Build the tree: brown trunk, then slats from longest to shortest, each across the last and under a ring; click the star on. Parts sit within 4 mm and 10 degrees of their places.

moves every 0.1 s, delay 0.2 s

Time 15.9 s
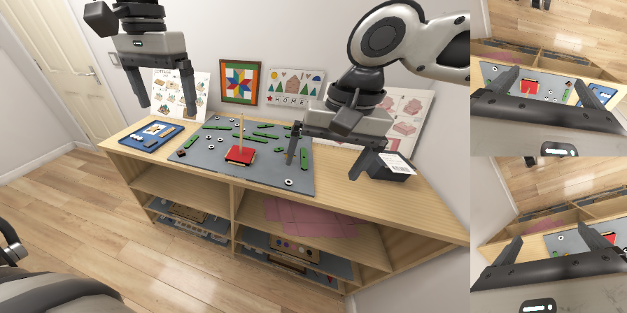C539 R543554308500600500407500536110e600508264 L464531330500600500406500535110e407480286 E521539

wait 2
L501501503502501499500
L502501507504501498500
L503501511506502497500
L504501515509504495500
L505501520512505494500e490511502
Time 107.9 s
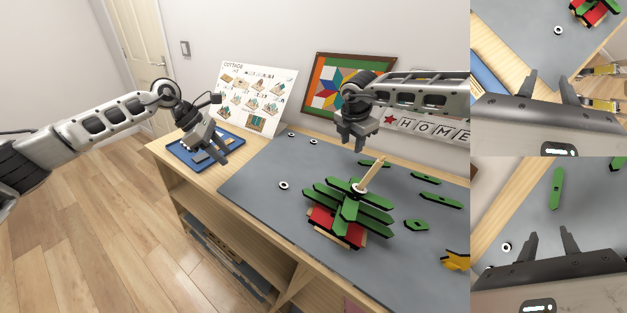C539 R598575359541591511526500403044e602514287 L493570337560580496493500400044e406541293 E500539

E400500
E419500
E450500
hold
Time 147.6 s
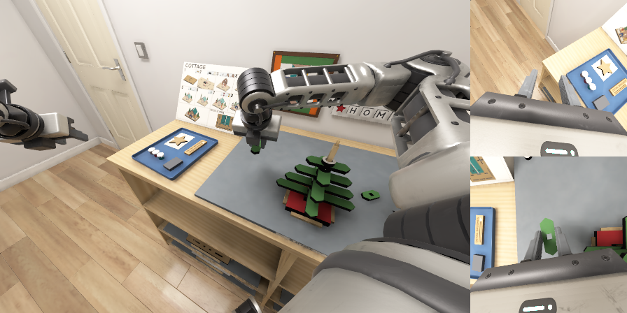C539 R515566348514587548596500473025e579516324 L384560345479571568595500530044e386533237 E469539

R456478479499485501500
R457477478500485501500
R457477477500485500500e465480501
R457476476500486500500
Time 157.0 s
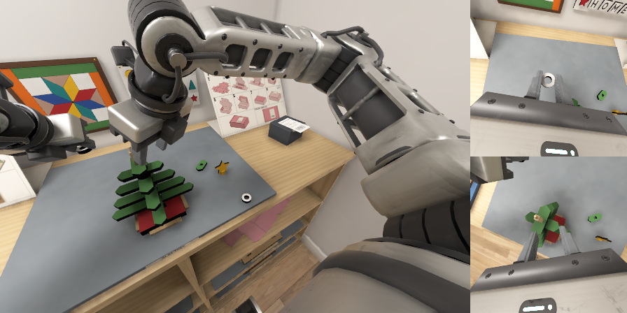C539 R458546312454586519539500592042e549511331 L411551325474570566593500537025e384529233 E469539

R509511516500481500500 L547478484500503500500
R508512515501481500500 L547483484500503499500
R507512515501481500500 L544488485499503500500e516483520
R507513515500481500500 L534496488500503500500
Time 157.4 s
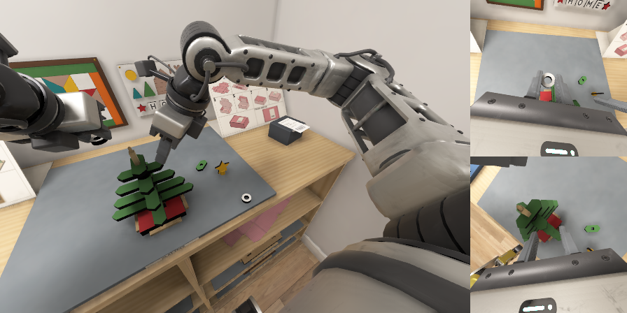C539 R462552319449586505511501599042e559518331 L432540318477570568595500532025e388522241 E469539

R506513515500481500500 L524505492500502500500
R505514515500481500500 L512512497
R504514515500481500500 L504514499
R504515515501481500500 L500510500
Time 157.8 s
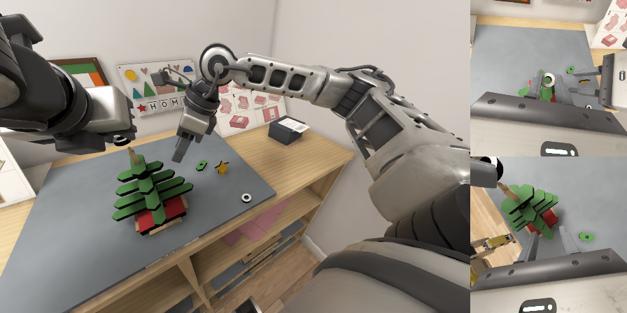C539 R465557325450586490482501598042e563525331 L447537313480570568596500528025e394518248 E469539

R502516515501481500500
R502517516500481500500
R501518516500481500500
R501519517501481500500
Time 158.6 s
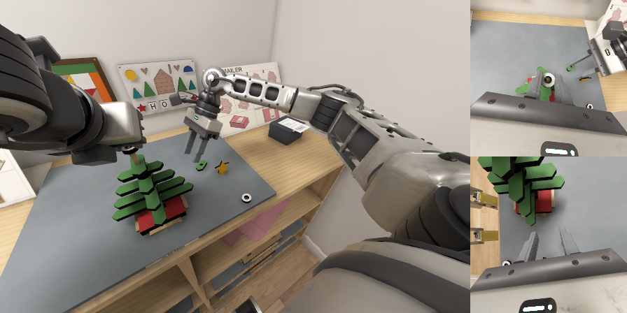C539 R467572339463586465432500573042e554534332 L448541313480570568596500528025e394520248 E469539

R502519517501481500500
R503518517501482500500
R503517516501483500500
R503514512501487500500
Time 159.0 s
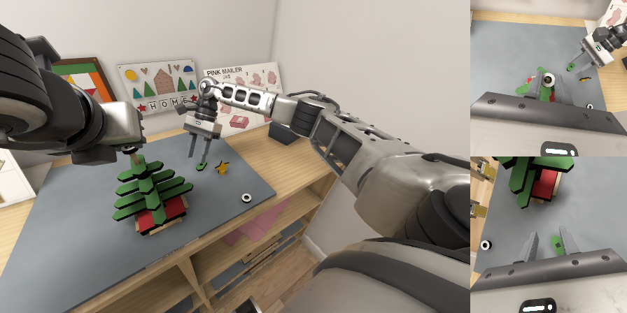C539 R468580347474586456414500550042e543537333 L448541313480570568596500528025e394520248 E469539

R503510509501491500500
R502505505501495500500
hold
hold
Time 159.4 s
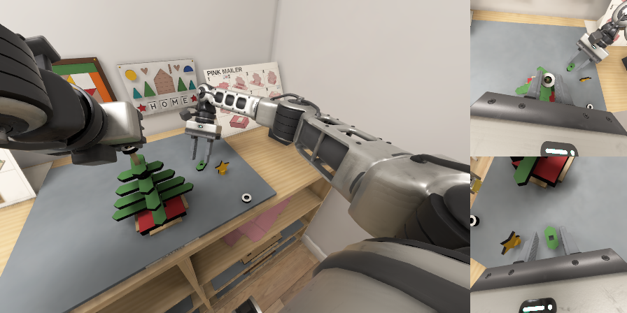C539 R469586352484586452405500532042e533538331 L448541313480570568596500528025e394520248 E469539

R499508501 L499500500
R499516502 L499501500
R500516501500499500500 L499505500
R500510500 L500507500
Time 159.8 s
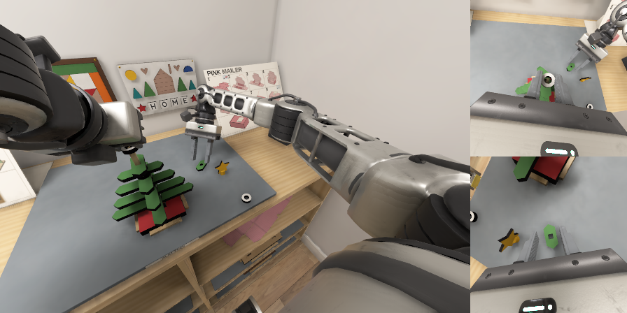C539 R469588353485587452405500530042e532538331 L448541313480570568596500528025e394520248 E469539

R500505500 L500505500
hold
hold
hold
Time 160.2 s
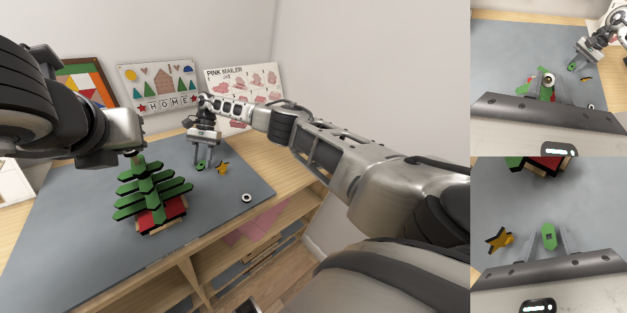C539 R469593353485587452404500530042e531541330 L448543313480570568596500528025e394521248 E469539

R500500500500500500460 L500508500
R500500500500500500460 L500516500
R500500500500500500463 L500516500
L501512500
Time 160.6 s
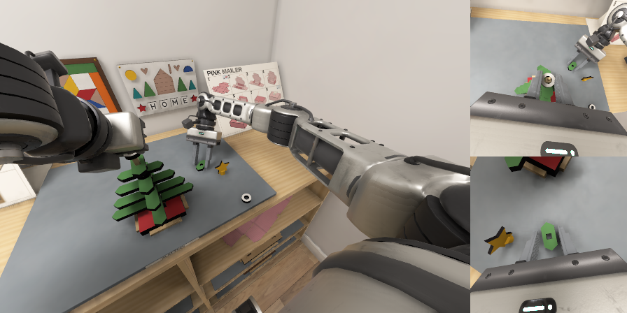C539 R469593353485587452404500530025e531541331 L448546313480571568596500528025e394522248 E469539

L501507500
L500502500
hold
hold
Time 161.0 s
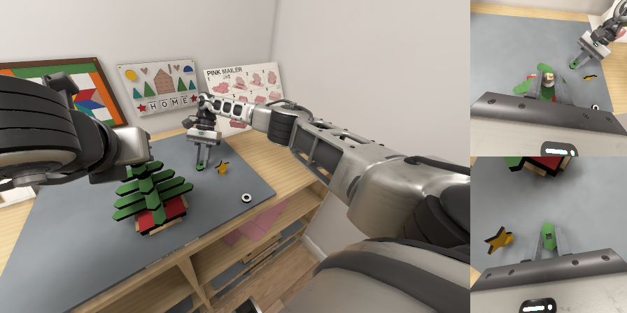C539 R469593353485587452404500530025e531541331 L448550313480570568596500528025e393525248 E469539

hold
L500500500500500500518
hold
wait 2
R499493498500502500500
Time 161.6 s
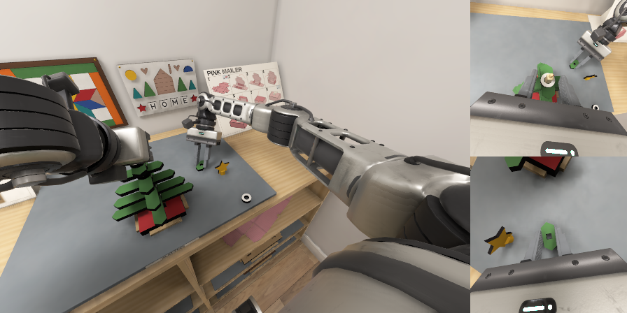C539 R469593353485587452404500530025e531541331 L448550313480570568596500528043e393525248 E469539

R496482494500506500500
R492470487500510500500 L503496495500501500500
R488462479500512500500 L507489486500503500500
R484459475500513500500e517483503 L516487480500507500500
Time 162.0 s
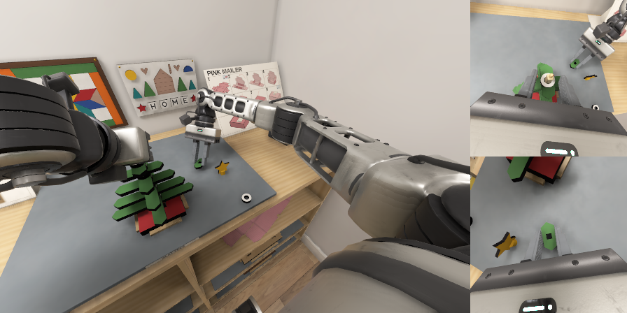C539 R468588351482587453406500535025e533539331 L448550312480571568596500528043e393525248 E469539

R483459474499514500500 L529492478500510500500
R482459474499514500500 L538502484500512500500
R482458475500513500500 L542514495499513500500
R480457475500513500500 L541523503499514500500
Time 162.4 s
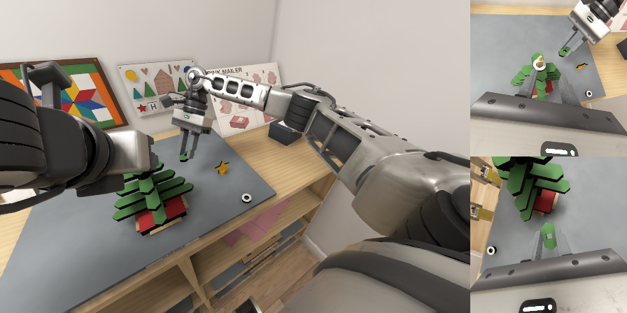C539 R461570340473587458416500554025e540533333 L458546304488570570599500516043e394522249 E469539

R480458476499514500500 L539527509500513500500
R481458477499514500500 L537528512500513499500e516515515
R482458476500514501500 L536530514500514499500
R484463471500514500500 L535530514500514500500
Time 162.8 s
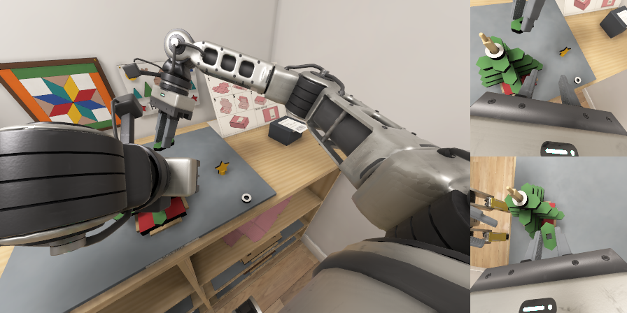C539 R453552329465587464428500570025e540525333 L475556306502571571600500496043e402526257 E469539

R489472466500514500500 L534530515500514500500
R495485468499511500500e503483497 L533531516500514500500
R500498474499508500500e506492499 L534531515500514499500
R502508484 L534529514501514499500
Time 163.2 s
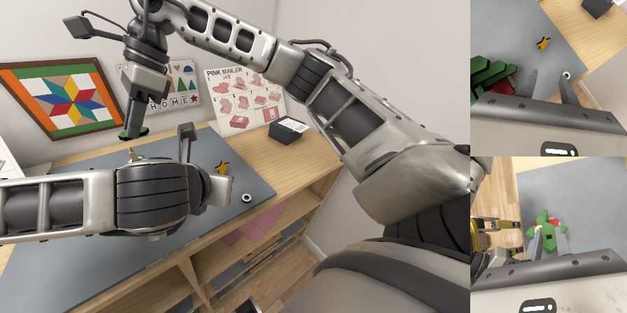C539 R447537316459587473444499583025e537515331 L490570312517571568597500475043e409534263 E469539

R501514493500502500500 L532528513501513500500
R500513499 L526524511500510500500e516509507
L520518509500508500500
L512511506500505500500
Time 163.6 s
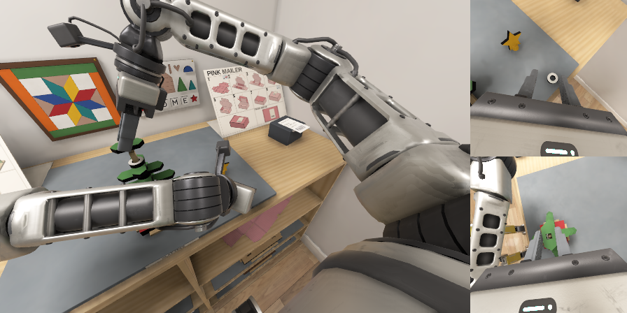C539 R447541310457587475449500586025e539514331 L505582318530571564590500457043e417542266 E469539

R500500500
hold
hold
L500500500
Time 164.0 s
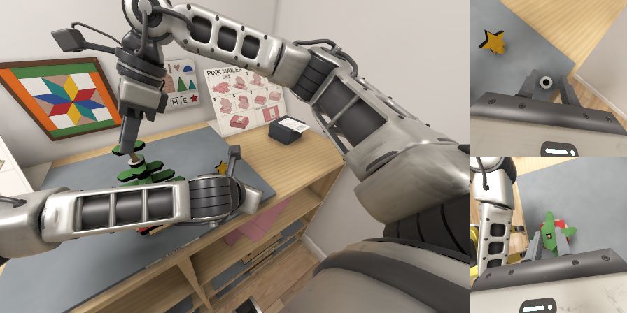C539 R447541310457587475449500586025e539515331 L509586320534571562588500452043e421543268 E469539

L500505500
R500501500 L500513500
R500503500 L500516500
R500507500 L500513501
R500507500 L500508500
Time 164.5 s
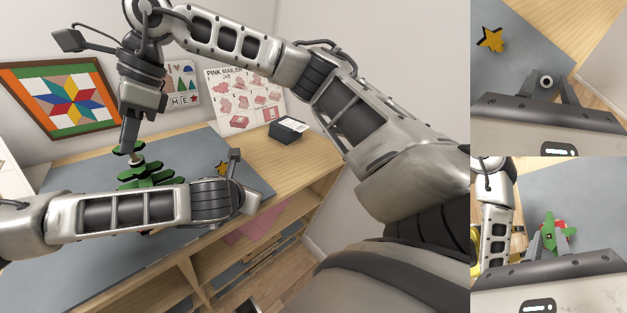C539 R447541310457587475449500586025e539515331 L509589320534571562588500452043e421545268 E469539

hold
hold
L500500500
hold
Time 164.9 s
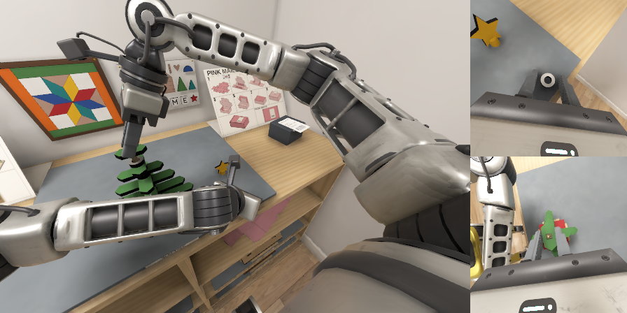C539 R447544310457587475449500586025e540516332 L509592320534571562588500452043e421547267 E469539

R500504500 L500500500500500500460
R500513500 L500500500500500500460
R500514500 L500500500500500500472
R500507501
R500502500
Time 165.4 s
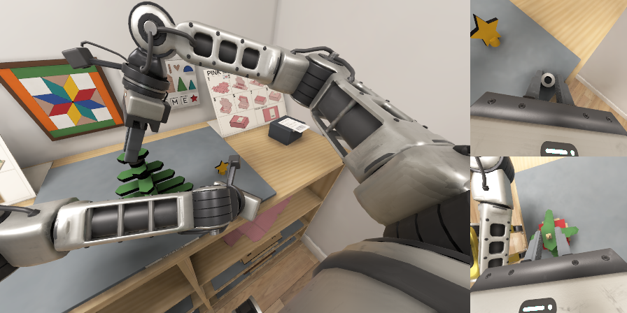C539 R447547310457587475449500586025e540517332 L509592320534571562588500452027e421547267 E469539

hold
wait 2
R500500500500500500514
hold
hold
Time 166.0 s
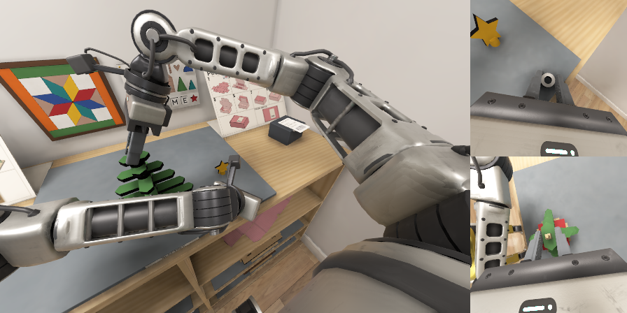C539 R447548310457587475449500586025e540518332 L509592320534571562588500452027e421547267 E469539

hold
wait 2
R504496503
R512489507501499499500
R521489514502499497500
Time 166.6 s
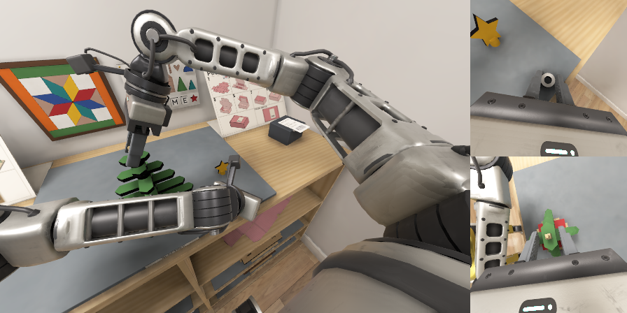C539 R447548310457587475449500586039e540518332 L509592320534571562588500452027e421547267 E469539

R529498521504500494500
R532511527505500491500
R533523529506499489500
R532530530507499488500e516503500
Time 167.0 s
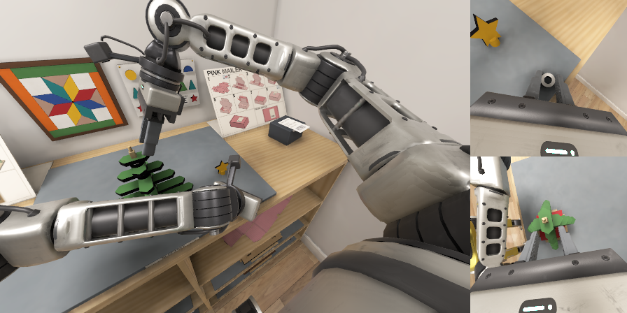C539 R456545316461589477449500586039e546517332 L509592320534571562588500452027e421547267 E469539

R533531530507500488500e517501499
R533531529507500489500e516504499
R532532529507499489500e512510500
R530534527507499489500e509509500 L497494500
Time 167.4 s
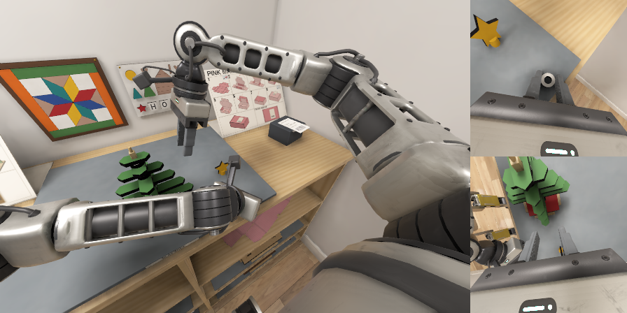C539 R470557329477596486448500585039e553518332 L509593320534571562588500452027e421547267 E469539

R529535525507500490500 L492484499
R525529522506500491500 L483474498
R519522517504500493500 L473469496e475477491
R511514510502500496500 L466466495e467475485
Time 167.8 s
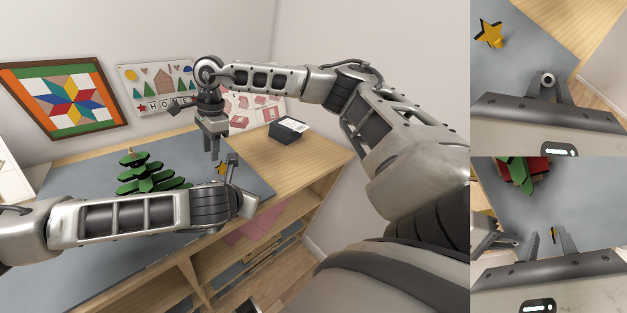C539 R484572341493600496447500585039e559522332 L508589320534571562588500452027e420545267 E469539

R504506504 L465465495e468476482
L465466496e470476480
L466465497e472476479
Re501501500 L467463497e475476477
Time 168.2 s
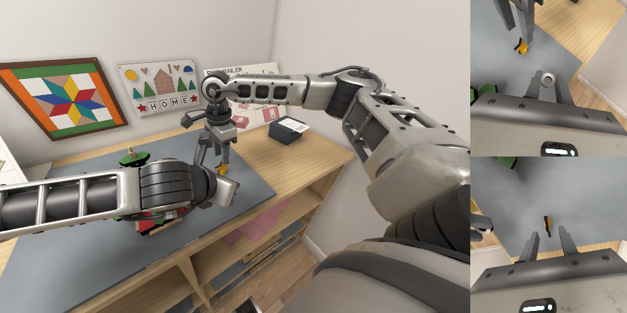C539 R489579346500600499447500585039e560524332 L494575318534571562588500452027e407536261 E469539

L468462498e478478477
L468462498e480480476
L468462498e482483476
L467462499e484484476
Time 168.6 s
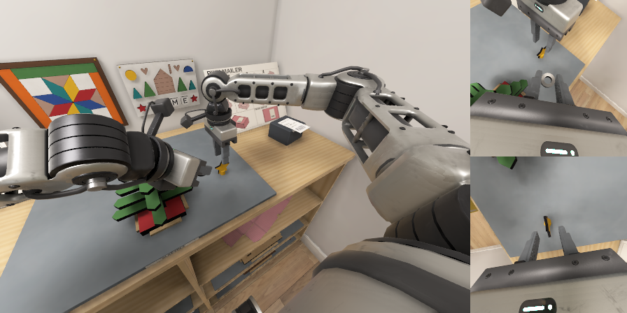C539 R489578346500600500447500585039e560524332 L479559317534571562588500452027e396525251 E469539

L466464498e486486476
L465470496500500500500e486492475
L463478494e486498474
L466489494e487502475
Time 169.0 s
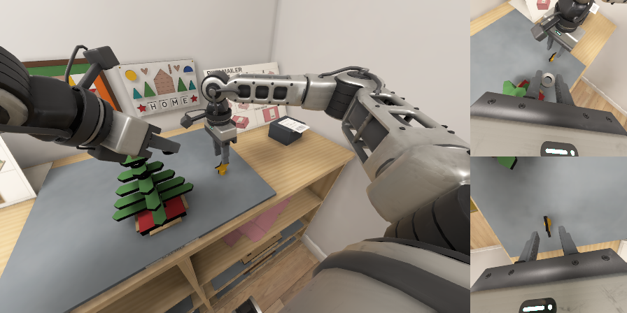C539 R489578346499600500447500585039e560524332 L465542316534571562588500452027e389518240 E469539

L475500494e490505480
L486509496e493507487
L494515498
L499513500
